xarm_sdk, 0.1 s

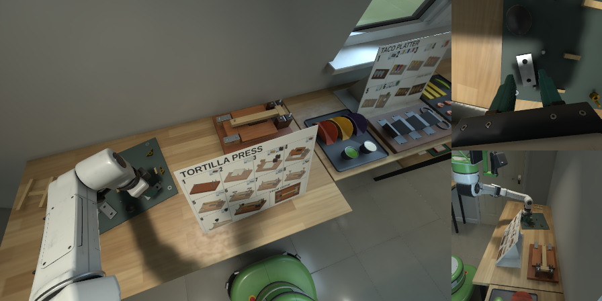R 708 414 56, 0 0 -100, 85 53 0, 40. Base. Head -17 63. Camera 503 177 618, 43 -13 -89, -29 -96 0
arm.set_servo_cartesian([708.3, 413.6, 55.8, 179.9, 0.2, 122.2])
arm.set_gripper_position(364)
base.move(0.0, 0.0, 0.0)
head.move(-17.2, 63.0)

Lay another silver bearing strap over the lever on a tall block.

arm.set_servo_cartesian([708.4, 413.7, 50.4, 179.8, 0.2, 122.3])
head.move(-17.1, 63.0)
